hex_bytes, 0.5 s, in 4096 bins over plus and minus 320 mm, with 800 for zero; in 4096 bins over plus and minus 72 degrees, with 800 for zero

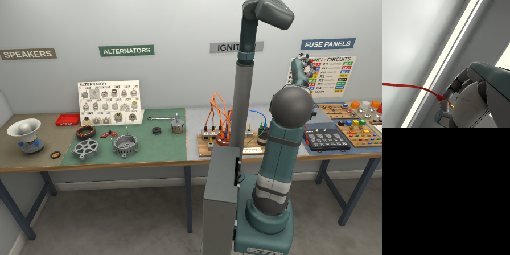R 474 395 998, 82 -18 54, -50 -69 52, 0, tips 18 36 106, 19 55 108, 7 45 63. Base. Camera 1895, -1 58 81, 100 2 0

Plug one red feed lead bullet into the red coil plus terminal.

8017FE7FF800800800FFF80080080080080080080080080098A7FF7F8
